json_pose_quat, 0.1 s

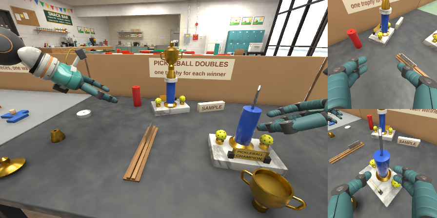R 493 -189 889, 56 56 -61, 71 -71 0, 49, tips 0 -33 145, 12 32 147, -12 32 146. L 573 258 899, 59 -51 -62, -67 -74 -3, 67, tips 0 43 145, 12 -42 147, -12 -41 147. Base. Head 9 26. Camera 198 14 1049, 89 14 -44, 16 -99 0
{"right": {"position": [0.493, -0.189, 0.889], "rotation": [0.171, -0.829, -0.342, -0.408], "gripper": 0.049, "thumb": [0.000, -0.033, 0.145], "index": [0.012, 0.032, 0.147], "middle": [-0.012, 0.032, 0.146]}, "left": {"position": [0.573, 0.258, 0.899], "rotation": [0.143, 0.839, -0.330, 0.409], "gripper": 0.067, "thumb": [0.000, 0.043, 0.145], "index": [0.012, -0.042, 0.147], "middle": [-0.012, -0.041, 0.147]}, "base": [0.000, 0.000, 0.000], "head": [0.156, 0.455]}

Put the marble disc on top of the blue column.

{"right": {"position": [0.462, -0.219, 0.898], "rotation": [0.163, -0.835, -0.341, -0.399], "gripper": 0.073, "thumb": [0.000, -0.046, 0.145], "index": [0.012, 0.045, 0.147], "middle": [-0.012, 0.045, 0.146]}, "left": {"position": [0.583, 0.301, 0.882], "rotation": [0.112, 0.851, -0.290, 0.424], "gripper": 0.068, "middle": [-0.012, -0.042, 0.147]}, "head": [0.158, 0.453]}
